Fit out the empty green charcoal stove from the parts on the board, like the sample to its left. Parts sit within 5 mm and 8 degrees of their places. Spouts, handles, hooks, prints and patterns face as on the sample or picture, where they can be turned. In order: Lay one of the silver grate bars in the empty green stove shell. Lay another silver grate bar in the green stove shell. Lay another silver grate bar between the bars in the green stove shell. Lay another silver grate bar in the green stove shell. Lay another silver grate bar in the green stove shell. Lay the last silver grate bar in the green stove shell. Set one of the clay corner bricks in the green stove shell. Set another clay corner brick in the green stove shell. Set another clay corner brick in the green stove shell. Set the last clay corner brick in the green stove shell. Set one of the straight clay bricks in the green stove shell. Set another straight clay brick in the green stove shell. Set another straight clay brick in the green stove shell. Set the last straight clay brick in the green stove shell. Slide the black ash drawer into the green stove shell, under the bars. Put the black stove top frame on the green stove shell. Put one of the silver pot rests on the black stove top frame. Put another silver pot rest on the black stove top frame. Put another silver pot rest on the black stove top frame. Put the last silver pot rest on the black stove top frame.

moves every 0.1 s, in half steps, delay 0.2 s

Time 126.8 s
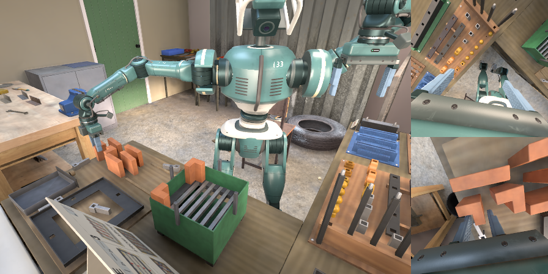C528 R374626460500600500573500432030e422548513 L598547393500600500401500515110e657495440

hold
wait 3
R500484500
R500464500
R500434500
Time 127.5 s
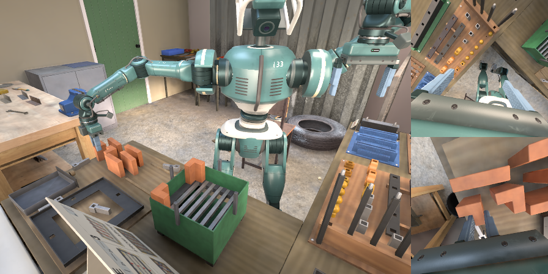C528 R374626460500600500573500432022e422548513 L598547393500600500401500515110e657495440

R501408498e507500517
R504396495e507502512
R514400489
R541424476500498500500
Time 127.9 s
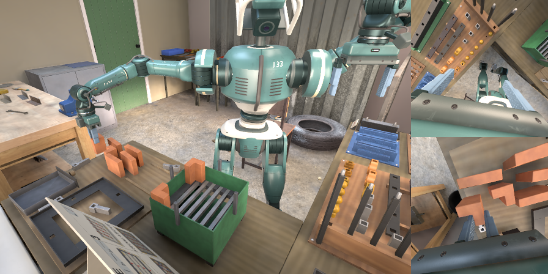C528 R374614459500600500573500432022e424548515 L598547393500600500401500515110e657495440

R568446457
R586464447500498500500
R593472441501496498500e495502488
R597476438e490506480
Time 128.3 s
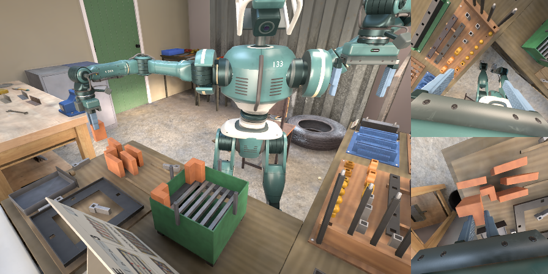C528 R382597454500600500574500433022e424547517 L598547393500600500401500515110e657495440

R595476438e487504471
R595476438500496500500e484506465
R596476440
R596476440498496499500
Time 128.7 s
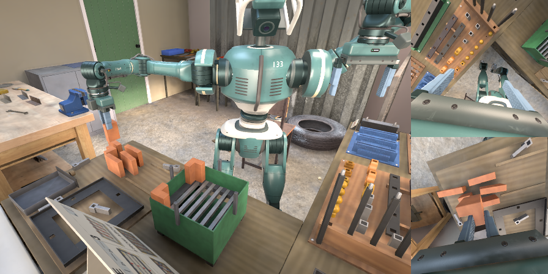C528 R402591442500600500575500434022e423547513 L598547393500600500401500515110e657495440

R596476440
R593476441501496498500
R594476439
R594476439
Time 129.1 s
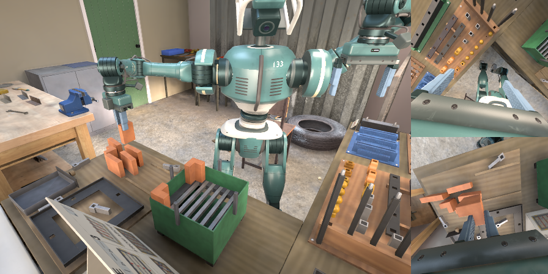C528 R419587430499600499577500436022e419548503 L598547393500600500401500515110e657495440

R596476440500496500500
R593474441
R594474439498496499500
R596478440e517490393
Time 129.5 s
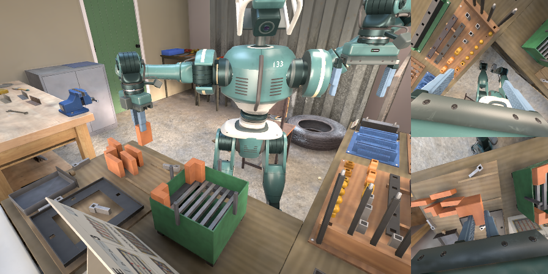C528 R442581416499600500578500438022e416548483 L598547393500600500401500515110e657495440

R596482440501496498500e526482392
R596488440
R596492440500496500500
R596496440e549476404
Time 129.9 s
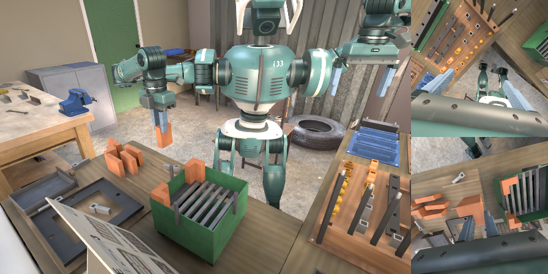C528 R462577403500600500580500440022e419546460 L598547393500600500401500515110e657495440

R596498440e555472411
R596498440498496499500e562478415
R597500438e570486416
R597500438500496500500
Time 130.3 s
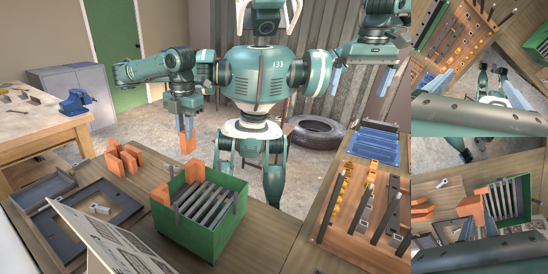C528 R483576390499600500581501441022e430541439 L598547393500600500401500515110e657495440

R594500439
R590500444498496499500
R581504448
R559524462
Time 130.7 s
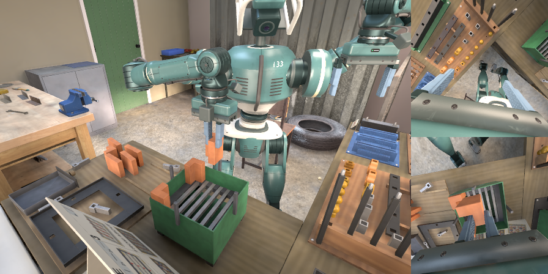C528 R504576377499600500582501443022e446539422 L598547393500600500401500515110e657495440

R534546476
R513554491
R501546498
R497530501
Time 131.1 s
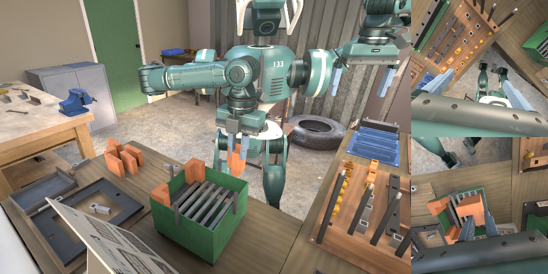C528 R517581369499600499583500444022e458540414 L598547393500600500401500515110e657495440

R500514500
R500506500
hold
hold
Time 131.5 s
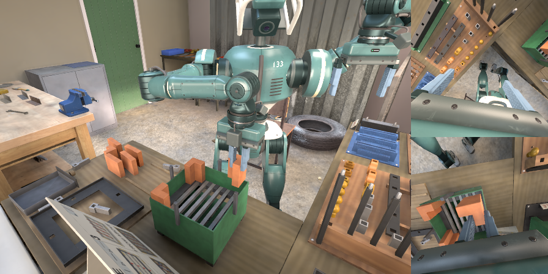C528 R517588369500600499583500444022e458544414 L598547393500600500401500515110e657495440

hold
hold
R502508501503498499500
R504522502
R504542502
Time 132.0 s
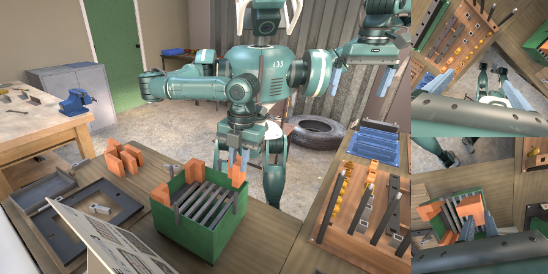C528 R517589369500600499583500444022e458544414 L598547393500600500401500515110e657495440

R502554501
R500556500
R500546500
R504532502
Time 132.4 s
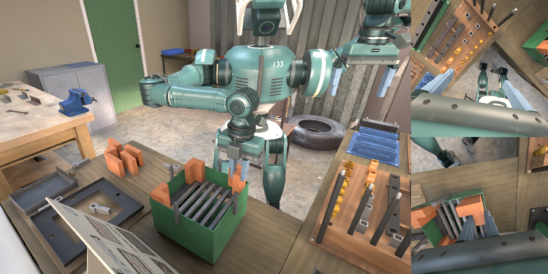C528 R518598369500600500584500445022e458548414 L598547393500600500401500515110e657495440

R505520503
R506510501
R504508500500500500510
R502504501500500500507
